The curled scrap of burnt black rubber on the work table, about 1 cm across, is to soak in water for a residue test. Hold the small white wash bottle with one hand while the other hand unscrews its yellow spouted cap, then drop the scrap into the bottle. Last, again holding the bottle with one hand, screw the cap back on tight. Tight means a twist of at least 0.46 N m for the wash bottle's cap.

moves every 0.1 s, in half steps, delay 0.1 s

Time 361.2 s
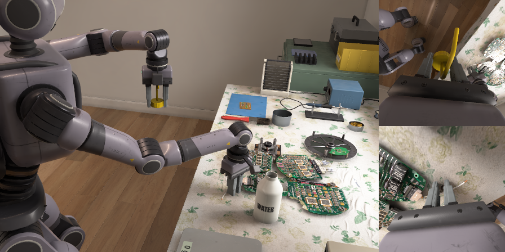C527 R543682494500600500423500436015e475633470 L478621530499600500599501512043e424580576

hold
hold
R500500500500500500497
hold
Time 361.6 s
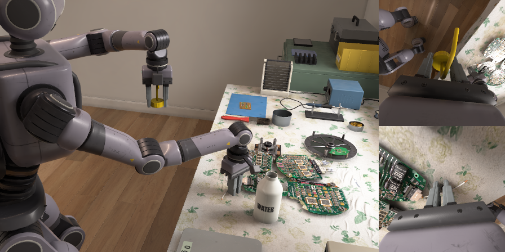C527 R543682494500600500423500436007e475633470 L478621530499600500599501512043e424580576

R498500499500500500497
hold
hold
hold
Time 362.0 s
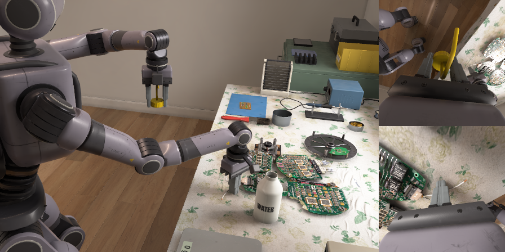C527 R543681494500600500423500436000e475633470 L478621530499600500599501512043e424580576

L500500500
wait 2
R500496500500500500533
R499488502
R496482509
R490480514
